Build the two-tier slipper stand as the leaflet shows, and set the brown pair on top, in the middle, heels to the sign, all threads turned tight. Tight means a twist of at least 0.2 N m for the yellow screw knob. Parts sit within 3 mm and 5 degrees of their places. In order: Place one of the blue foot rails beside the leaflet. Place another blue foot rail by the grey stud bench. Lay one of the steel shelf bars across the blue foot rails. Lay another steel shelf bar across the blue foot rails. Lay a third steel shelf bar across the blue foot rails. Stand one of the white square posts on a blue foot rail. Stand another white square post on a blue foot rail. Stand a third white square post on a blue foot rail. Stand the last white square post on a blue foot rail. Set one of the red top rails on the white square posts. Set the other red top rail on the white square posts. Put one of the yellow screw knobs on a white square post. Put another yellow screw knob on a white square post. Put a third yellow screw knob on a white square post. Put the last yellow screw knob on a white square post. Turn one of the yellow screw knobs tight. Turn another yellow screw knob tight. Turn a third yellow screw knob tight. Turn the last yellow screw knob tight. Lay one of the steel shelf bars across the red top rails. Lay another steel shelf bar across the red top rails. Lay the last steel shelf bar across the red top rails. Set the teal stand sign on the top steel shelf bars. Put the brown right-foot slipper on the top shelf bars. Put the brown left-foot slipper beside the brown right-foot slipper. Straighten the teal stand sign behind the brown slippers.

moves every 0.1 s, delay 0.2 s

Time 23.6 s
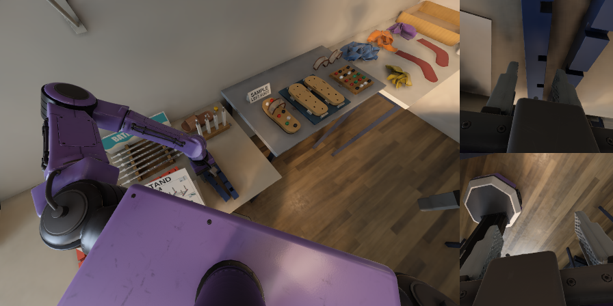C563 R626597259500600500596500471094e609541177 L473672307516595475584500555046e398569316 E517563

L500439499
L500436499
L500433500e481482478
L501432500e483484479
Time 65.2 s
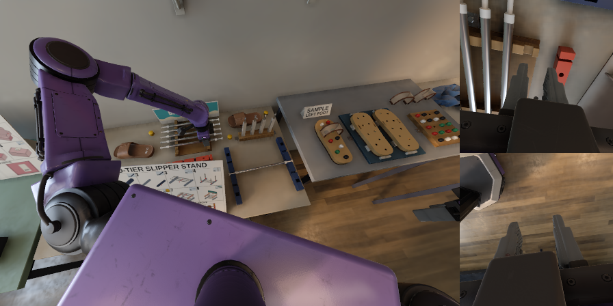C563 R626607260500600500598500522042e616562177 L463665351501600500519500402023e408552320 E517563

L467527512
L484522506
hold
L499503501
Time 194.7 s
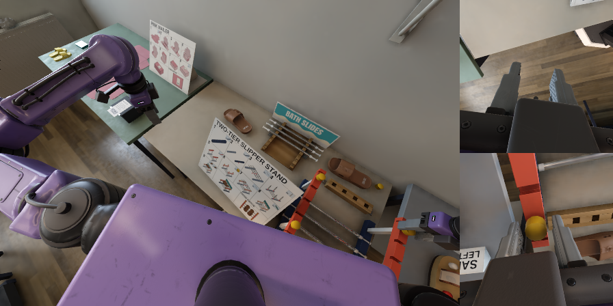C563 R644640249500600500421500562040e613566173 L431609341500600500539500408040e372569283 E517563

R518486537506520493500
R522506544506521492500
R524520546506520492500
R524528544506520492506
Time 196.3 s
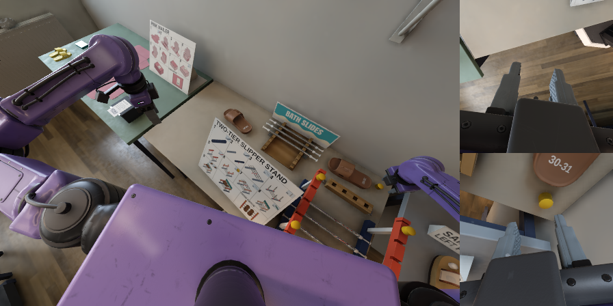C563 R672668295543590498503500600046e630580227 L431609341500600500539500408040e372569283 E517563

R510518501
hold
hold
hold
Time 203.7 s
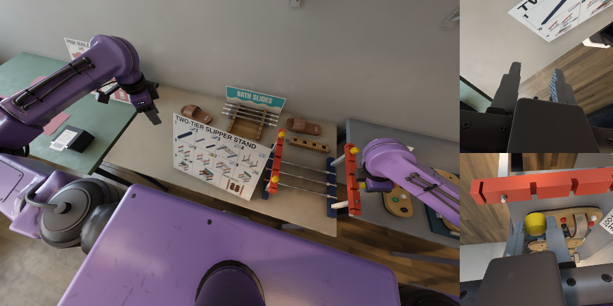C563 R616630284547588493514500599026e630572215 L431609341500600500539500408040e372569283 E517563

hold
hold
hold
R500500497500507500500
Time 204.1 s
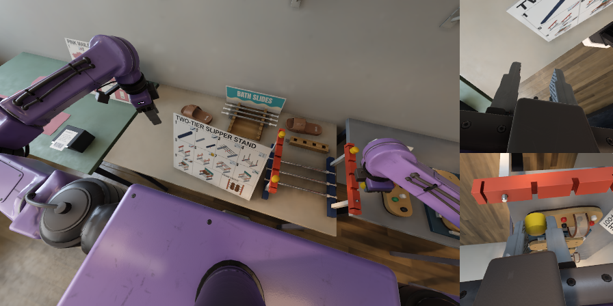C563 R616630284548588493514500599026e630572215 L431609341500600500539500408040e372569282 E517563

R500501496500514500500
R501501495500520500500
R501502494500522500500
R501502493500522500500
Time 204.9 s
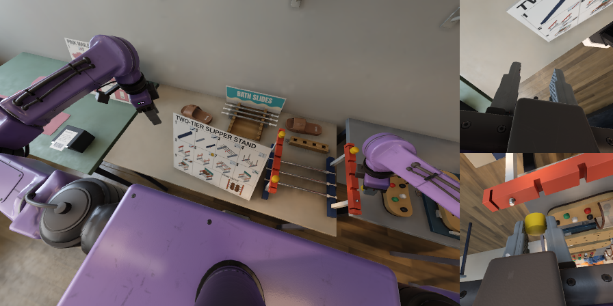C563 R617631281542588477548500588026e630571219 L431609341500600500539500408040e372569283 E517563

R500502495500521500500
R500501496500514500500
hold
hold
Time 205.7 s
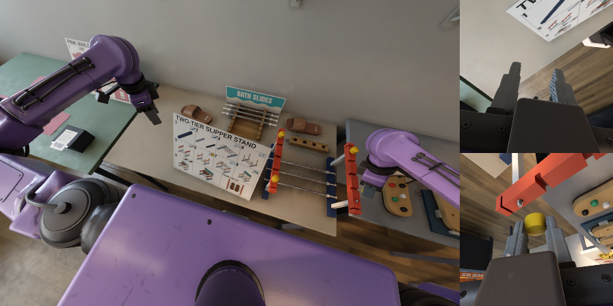C563 R616632279534588466571500570026e631571221 L431609341500600500539500408040e372569283 E517563

R494520481
R496521487
R498520494
R499516499
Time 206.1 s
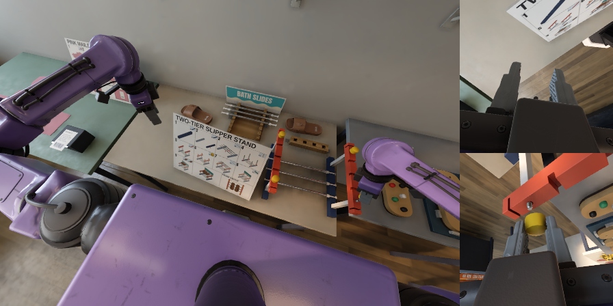C563 R615637274534588466571500570026e631572218 L431609341500600500539500408040e372569283 E517563

R500510501
hold
R500501499
hold
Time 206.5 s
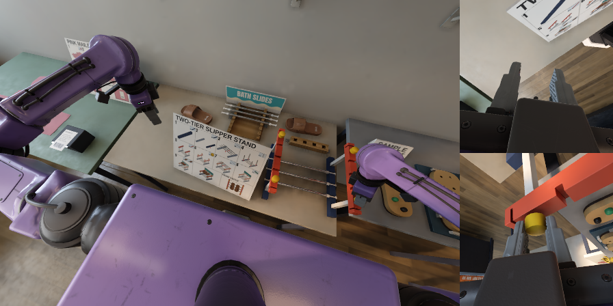C563 R615641273534588466571500570026e631573218 L431609341500600500539500408040e372569283 E517563

hold
hold
R500501500500501500514
hold
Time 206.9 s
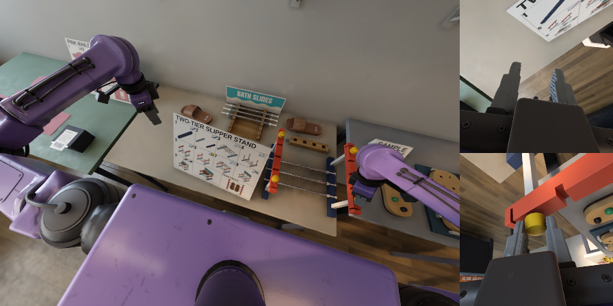C563 R615641273534588466571500570026e631573218 L431609341500600500539500408040e372569283 E517563

hold
hold
R498495501 L506500500500498500500
R495487504501499501500 L517501500500495500500
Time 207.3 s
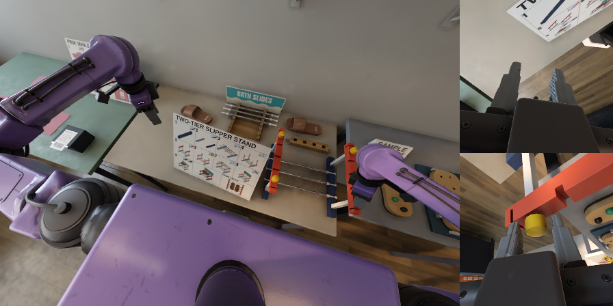C563 R615641273534588466572500570040e630573218 L431609341500600500539500408040e372569283 E517563

R492480508503497503500 L532503501500490500500
R491477511507494507500 L547505502500485500500
R492476511510491511500 L559506502500482500500
R493475510511490513500 L566506502500480500500
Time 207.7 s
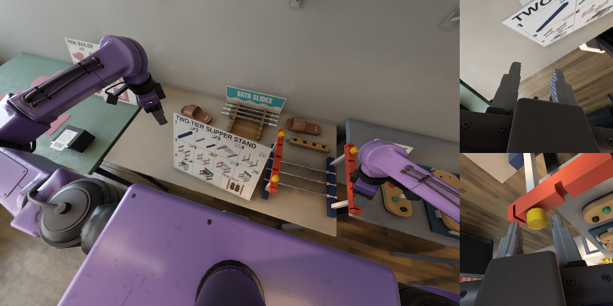C563 R613636275532590470569500572040e631571217 L440610341500600500548500412040e375569290 E517563

R497477504511489514500 L568506501500479500500
R502481498511489515500 L568506502501478499500e542498548
R507491492510489515500 L568507502501478499500e546498545
R510503489510489515500e487501454 L569507502501478499500e550499541
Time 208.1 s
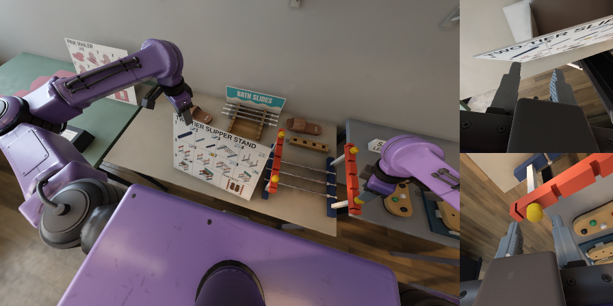C563 R611628277519597485560500580040e629570206 L463612342499600500568500427040e387568307 E517563

R509514490509490514500 L569508501500479499500e555499539
R506522494508492511500 L569508502500479499500
R503522498505483508500 L569509502500479499500
R501514499502465504500 L569509503500478499500e560494524
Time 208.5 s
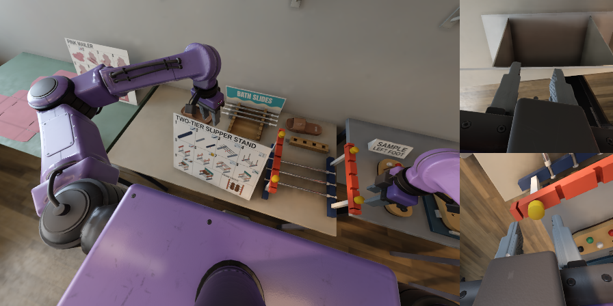C563 R614631274504600498550500587040e625571193 L486615343499600500584500446040e406567321 E517563

R500506500501448502500 L568510503501478499500e564498520
R499501500500439501500 L568510502501478499500e565500515
R499500500500436500500 L568511502501479499500e564499509
R500500500500435499500e500504500 L568512502500479499500e565499504
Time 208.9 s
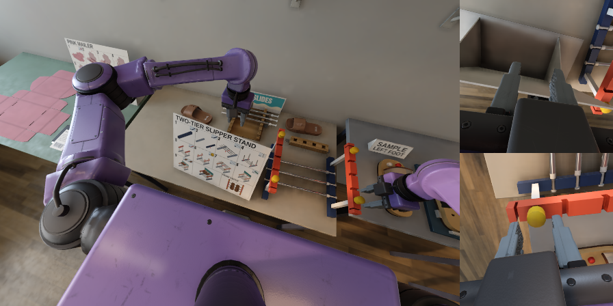C563 R614635274500600500502500600040e624572191 L510619343499600500595501470040e427566328 E517563

R500500499500435500500 L568512503500479499500e567502499
R500499500500435500500 L568513503501478499500e569505494
R500500500500435500500 L567516502501478499500e568507488
R500500500500435500500 L566520502501478499500e569511482
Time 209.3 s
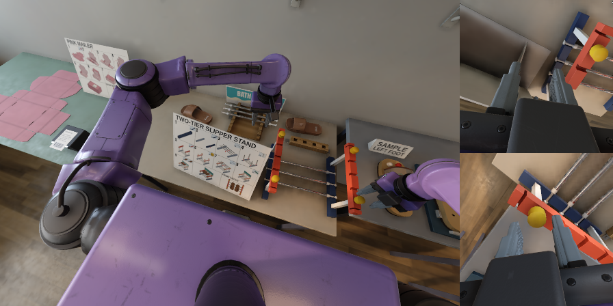C563 R614635274500600500432500573040e624572191 L533623344499600500600501495040e451566329 E517563

R500500499500435500500e500501499 L556524502501481499500
R500500500500435500500 L541529502501485499500
R499500500500446500500 L524527502501478499500
R499499500500467500500 L510516502501461499500
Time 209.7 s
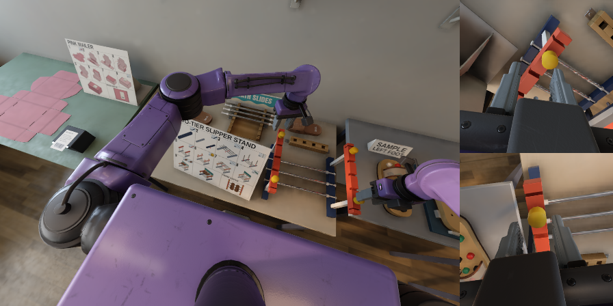C563 R614635274500600500400500495040e624572191 L554632344499600500598501520040e472570322 E517563

R498499500 L502506502501456499500
L500501501500468499500
hold
hold
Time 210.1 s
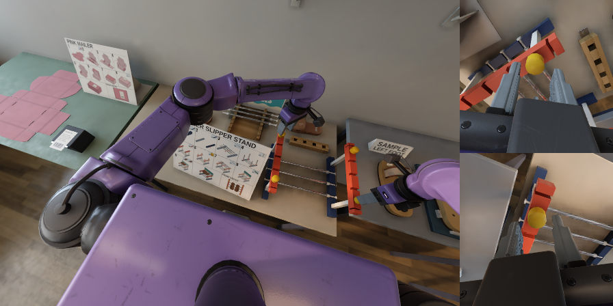C563 R614634274500600500403500476040e624573191 L556634345500600500581500558040e476569320 E517563

hold
hold
hold
hold
hold
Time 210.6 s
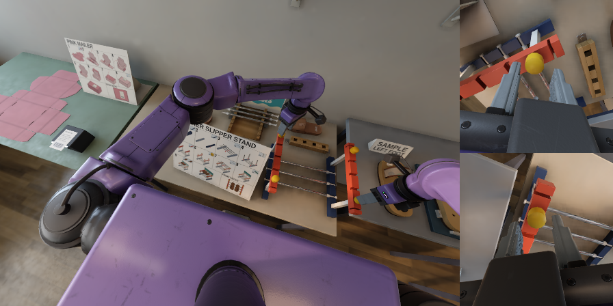C563 R614634274500600500403500476040e624573191 L556634345500600500580500560040e476569320 E517563

hold
R499500500
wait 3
R500509500 L498509500
R500517500e500501501 L497517500e498511501
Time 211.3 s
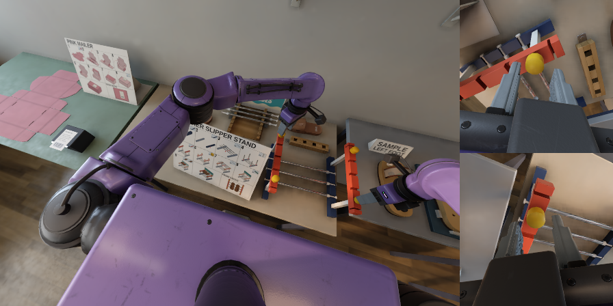C563 R613634274500600500403500476040e624573191 L556634345500600500580500560040e476569320 E517563

R500522500 L498522500
R500520500 L499520500
R500514500 L500514500
hold
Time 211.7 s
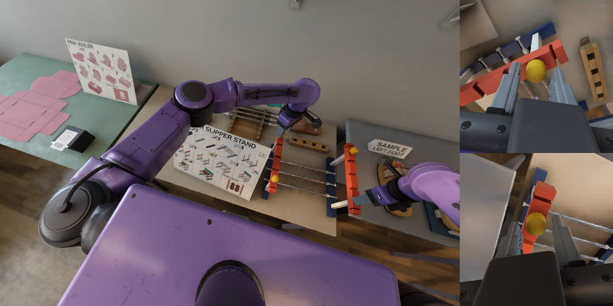C563 R613641274500600500403500476040e624574192 L555641345500600500580500560040e476573320 E517563

hold
R499500500
hold
hold
R500500500500500500477 L500500500500500500477
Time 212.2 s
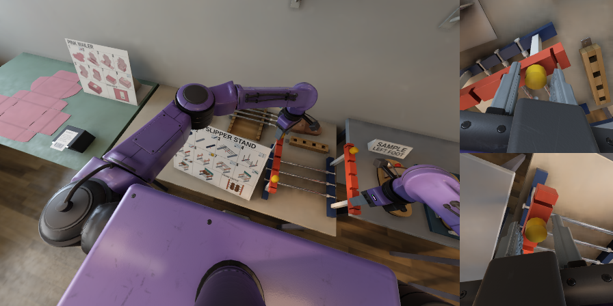C563 R613643274500600500403500476040e625574192 L555643345500600500580500560040e476574320 E517563

hold
hold
hold
R500500500500512500500 L499500500500512500500
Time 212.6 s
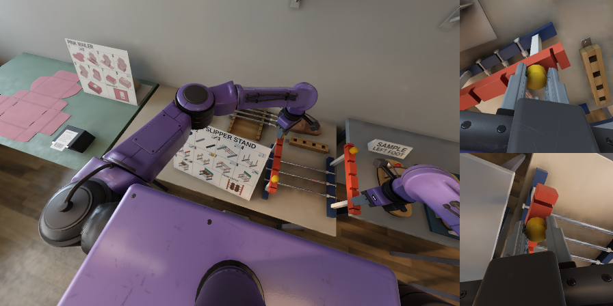C563 R613643274500600500403500476026e625574192 L555643345500600500580500560026e476574320 E517563

R500500500500534500500 L499500500500534500500e498507501
R500500500500554500500 L499500500500555500500
R500500500500565500500e500497500 L500500500500566500500e500511500
R500500500500569500500 L500500500500569500500
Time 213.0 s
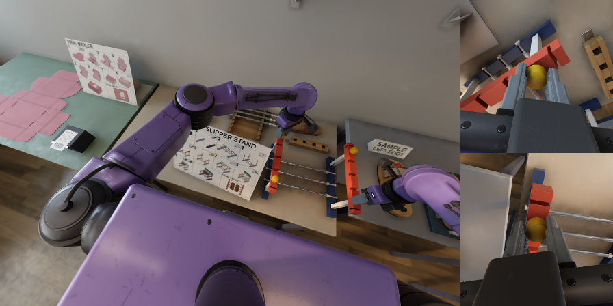C563 R613642274500600500400500507026e624574192 L555642345500600500595500531026e475575320 E517563

R500500500500570500500 L499500500500569500500e499512499
R499500500500570500500 L499500499500570500500
R499500500500570500500 L499500500500570500500e500511499
R499500500500570500500 L500500500501570500500
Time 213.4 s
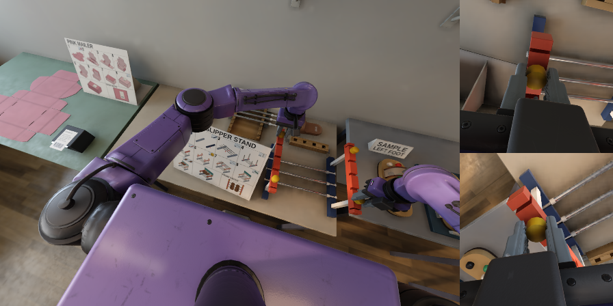C563 R613643274500600500437499578026e625572192 L555643345500600500588500452026e475579320 E517563

R500500500500570500500 L500500500501570500500e501509499
R500500500500570500500 L500500500501570500500
R500500500499570500500 L499500500500570500500e501510498
R499500500500570501500 L499500500500570500500
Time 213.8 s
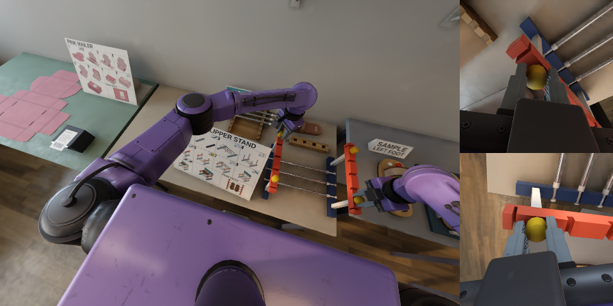C563 R613643274500600501515499599026e625572192 L555642345500600500524500403026e475581320 E517563

R499500500500570501500 L500500500500570500500e501510497
R499500499500570501500 L500500500501570500500
R499500500500570501500 L500500500501570500500e501509498
R500500500500570501500 L499500500500570500500
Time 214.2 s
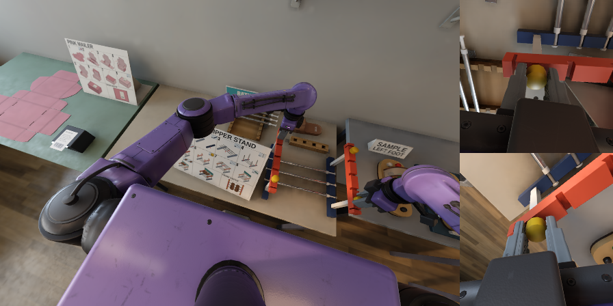C563 R613643274500600500583499556026e625572192 L555643345500600500444500417026e475584319 E517563

R499500500500570501500 L499500500500570500500e501508498
R499500500500570501500 L499500500500570500500
R499500500500570501500 L500500500500570500500e501507497
R499500500500570501500 L500500500500570500500
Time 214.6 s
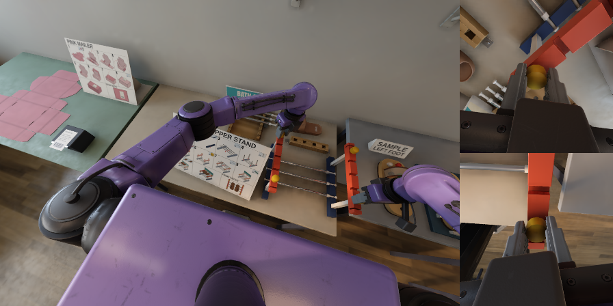C563 R613643274500600500597500476026e625571192 L555642344500600500401500485026e475586319 E517563

R499500500500570501500 L500500500500570500500e501506497
R499500500500570500500 L499500500500570500500
R499500500500570500500 L499500500500570500500e500507497
R500500500501558500500 L499500500500557500500
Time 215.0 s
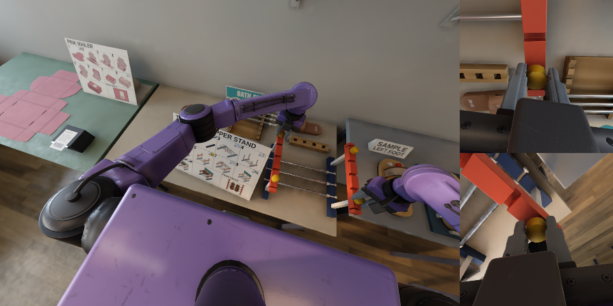C563 R613643274500600500548500412026e625571193 L555643345500600500422500563026e475588318 E517563

R500500500501536500500 L500500500500535500500
hold
hold
L500500500500501500500
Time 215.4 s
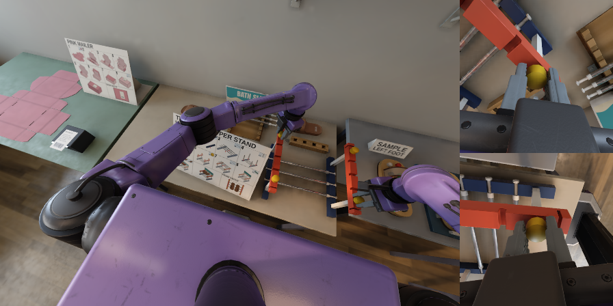C563 R613643274500600500498500400026e625571193 L555643345500600500463500593026e476590317 E517563

hold
R500499500500500500510 L499500500500500500510
hold
hold
